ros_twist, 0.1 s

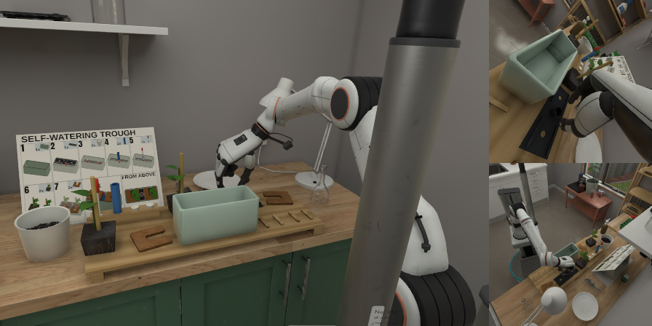R 669 292 120, 24 9 -97, -35 94 0, 27, tips 22 33 177, 21 100 178, 9 62 105, -14 57 94, -30 56 85. Base. Camera -339 318 579, 93 -6 -35, -5 -100 5

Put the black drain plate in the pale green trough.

twist: {linear: {x: -0.001, y: 0.002, z: -0.032}, angular: {x: 0.00, y: 0.00, z: 0.00}}
gripper: {position: 0.027}
thumb: {thumb_x: 0.000, thumb_y: 0.000, thumb_z: 0.000}
index: {index_x: 0.000, index_y: 0.000, index_z: 0.000}
middle: {middle_x: 0.000, middle_y: 0.000, middle_z: 0.000}
ring: {ring_x: 0.000, ring_y: 0.000, ring_z: 0.000}
little: {little_x: 0.000, little_y: 0.000, little_z: 0.000}
cmd_vel: {linear: {x: 0.000, y: 0.000}, angular: {z: 0.00}}
